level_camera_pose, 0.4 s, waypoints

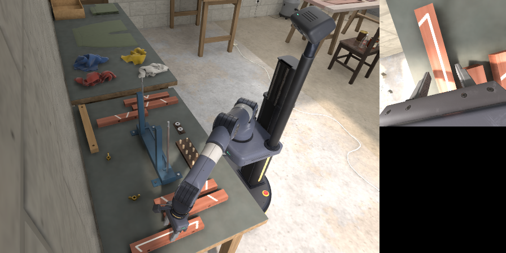R -11 976 478, -24 97 -11, -43 -1 91, 58. Base. Camera 1789, 5 67 75, 100 -7 0
R497744370476597489457499591058 B500500500

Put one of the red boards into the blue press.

R498753369
